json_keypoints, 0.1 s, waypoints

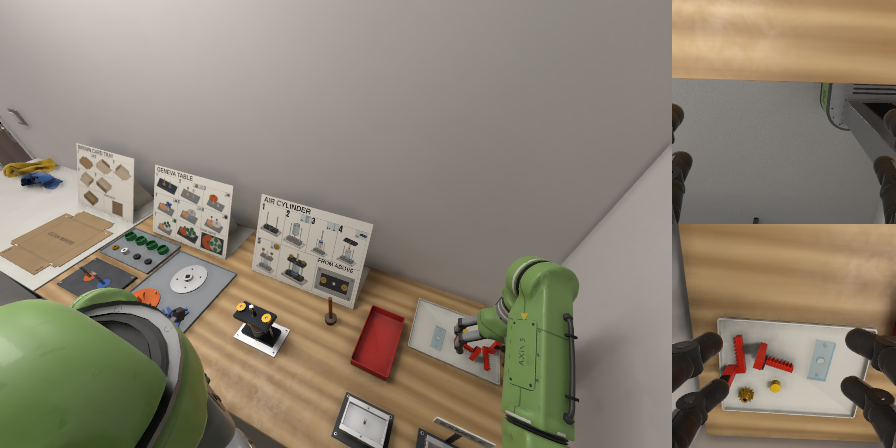R 473 -179 183, 0 0 -100, -7 100 0, 80, tips 18 -48 146, 18 48 146, -18 48 146, -18 -48 146. L 153 445 170, 0 0 -100, 0 -100 0, 126, tips 18 74 147, 18 -74 147, -18 -74 147, -18 74 147. Base. Camera 109 34 785, 69 30 -66, 40 -92 0
{"right": {"points": [473.0, -178.9, 302.5, 476.1, -229.4, 182.8, 469.0, -129.5, 182.3], "thumb": [18.4, -47.7, 146.4], "index": [18.4, 48.5, 146.4], "middle": [-18.4, 48.5, 146.4], "ring": [-18.4, -48.2, 146.3]}, "left": {"points": [152.8, 444.5, 289.5, 152.7, 371.6, 169.5, 152.8, 517.7, 169.6], "thumb": [18.4, 74.0, 146.6], "index": [18.4, -74.1, 146.5], "middle": [-18.4, -74.1, 146.5], "ring": [-18.4, 74.1, 146.5]}, "base": [0.0, 0.0, 0.000]}

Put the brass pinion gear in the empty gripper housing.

{"right": {"points": [480.5, -182.2, 296.0, 483.6, -227.8, 176.2, 477.2, -137.5, 175.9], "thumb": [18.4, -45.2, 146.8], "index": [18.4, 39.7, 146.4], "middle": [-18.4, 39.7, 146.4], "ring": [-18.4, -39.5, 146.3]}, "left": {"points": [152.2, 443.8, 289.8, 152.2, 370.9, 169.7, 152.3, 517.0, 169.9]}, "base": [0.4, 0.0, 0.000]}
